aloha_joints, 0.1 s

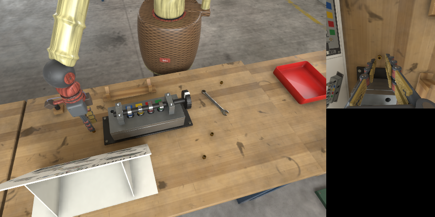R joints 20 42 23 70 0 43 -138, 685 -242 54, 1 0 -100, -89 -46 -1, 26. Torso joints 253. Base. Camera 1027 107 705, -57 -8 -82, -14 99 -1
[0.356, 0.741, 0.403, 1.230, 0.002, 0.751, -2.410, 0.19, 0.253, 0.000, 0.000, 0.000]

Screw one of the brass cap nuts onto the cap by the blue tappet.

[0.353, 0.768, 0.401, 1.208, -0.001, 0.749, -2.152, 0.19, 0.253, 0.000, 0.000, 0.000]
